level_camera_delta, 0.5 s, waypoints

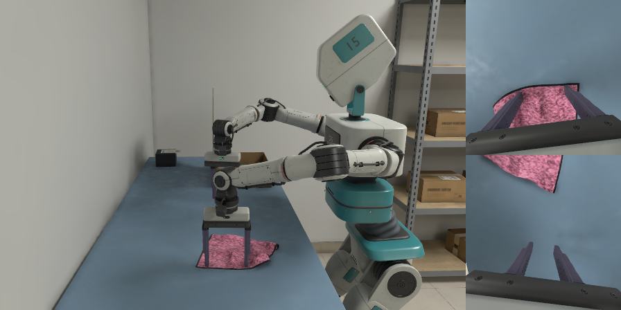R -36 519 1476, 0 100 0, -99 0 14, 52. L -16 597 1109, 0 100 1, -100 0 1, 105. Base. Camera 611, 0 24 97, 100 0 0

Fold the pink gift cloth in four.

R520500454 L502479499500501500497 B500500500
